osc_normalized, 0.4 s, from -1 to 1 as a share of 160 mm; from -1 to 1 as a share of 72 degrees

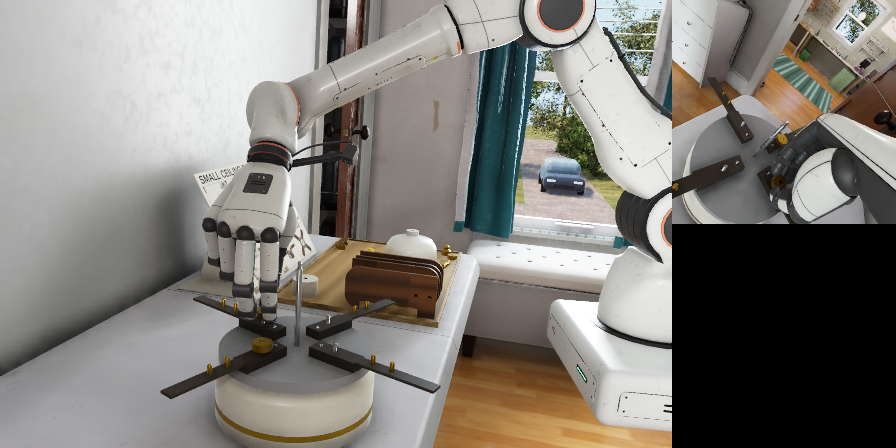R 641 168 133, 1 1 -100, 5 100 1, 14, tips 20 48 177, 34 83 178, 8 83 177, -14 61 79, -31 60 72. Base. Camera 479 927 432, 9 -97 -23, -99 -10 5

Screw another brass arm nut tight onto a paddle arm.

[-0.004, 0.004, -0.029, 0.000, 0.002, -0.239, 1.00, 0.000, 0.000, 0.000, 0.000, 0.000, 0.000, 0.000, 0.000, 0.000, 0.000, 0.000, 0.000, 0.000, 0.000, 0.000, 0.000, 0.000, 0.000]
